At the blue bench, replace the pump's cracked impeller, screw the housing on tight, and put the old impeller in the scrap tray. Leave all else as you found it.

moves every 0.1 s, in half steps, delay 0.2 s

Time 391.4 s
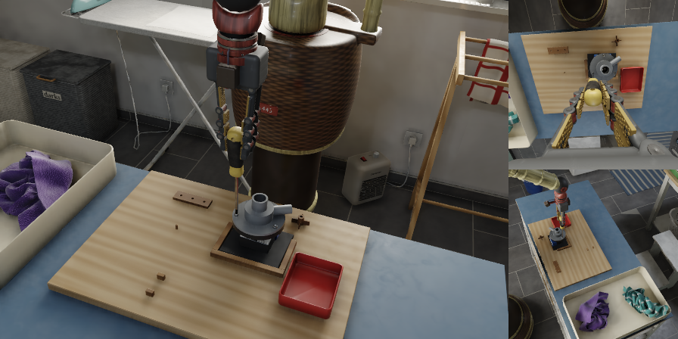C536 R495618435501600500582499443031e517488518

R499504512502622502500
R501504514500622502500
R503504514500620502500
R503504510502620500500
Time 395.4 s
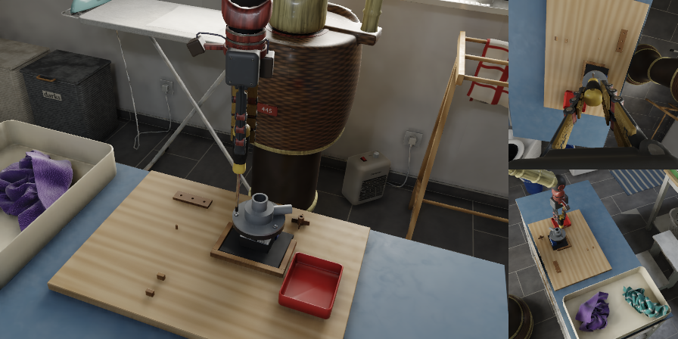C536 R497616436499600500491500600031e519486520

hold
hold
R498506504
R498516504500506500500
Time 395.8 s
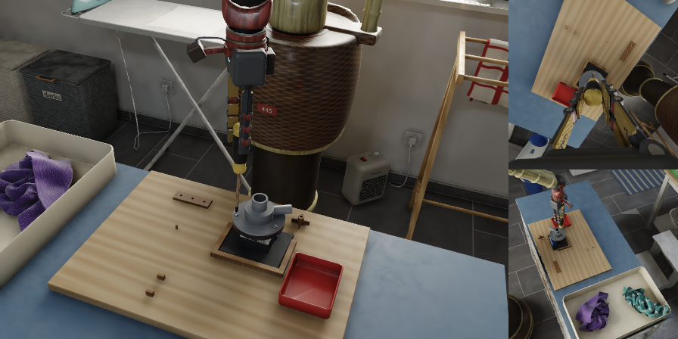C536 R498616436499600500481500598031e519486520

R498514500500548500500
R498508500498594500500
R496508498498616500500
R492506497498620500500
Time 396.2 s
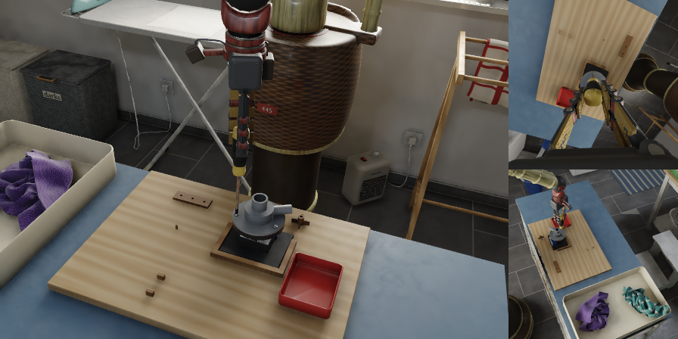C536 R497618436499600501526500596031e519487518

R490506499498622500500
R492506501498622502500
R490506503498622502500
R489504505498620502500
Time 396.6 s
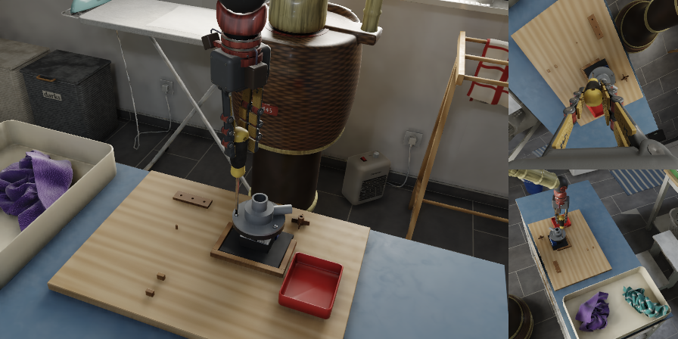C536 R496618435501600501587499549031e518488517

R493504507498620504500
R493504509500622504500
R495504510500622504500
R493504511500620502500
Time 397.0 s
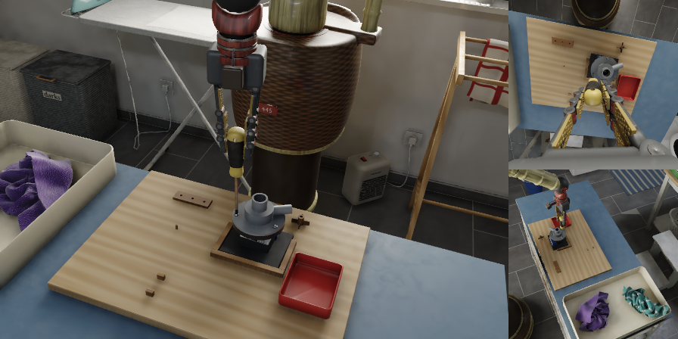C536 R495618435501600500593499463031e517488518

R497504514500620502500
R499504512502622502500
R501504512502622502500
R501504512502620500500
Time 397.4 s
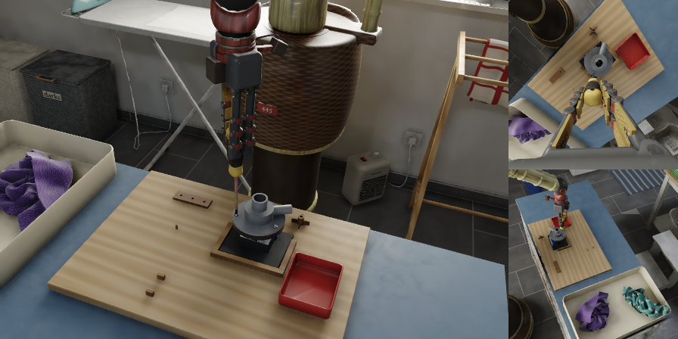C536 R495618436501600499528499404031e517487519

R503504510502620500500
R505504509502622500500
R505504507502622500500
R507504507500620500500
